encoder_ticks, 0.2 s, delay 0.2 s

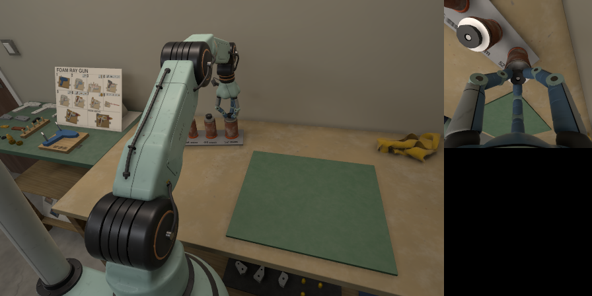R joints -3 53 52 -1 69 66, 660 35 122, 0 -1 -100, 46 -89 1, 21, tips 0 -19 146, 17 8 146, -16 8 146. Torso joints 300. Base. Camera -204 -253 664, 73 29 -62, 30 -95 -9
2012,2647,2638,2039,2835,2799,21,0,-19,146,17,8,146,-16,8,146,300,0,0,2048

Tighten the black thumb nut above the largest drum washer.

2012,2651,2629,2041,2841,3366,6,0,-4,139,-4,-2,135,5,-3,134,300,0,0,2048
